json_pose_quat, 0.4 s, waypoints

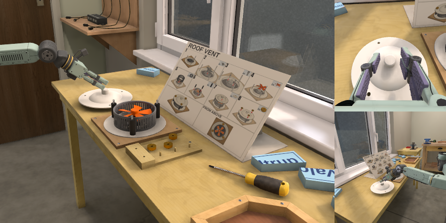R 722 258 94, 79 -10 -60, -12 -99 0, 45. Base. Camera 264 -1075 568, 47 79 -40, 86 -50 1
{"arm": {"position": [0.722, 0.258, 0.094], "rotation": [0.028, 0.894, -0.051, 0.445], "gripper": 0.045}, "base": [0.000, 0.000, 0.000]}

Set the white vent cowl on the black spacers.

{"arm": {"position": [0.731, 0.257, 0.071]}}
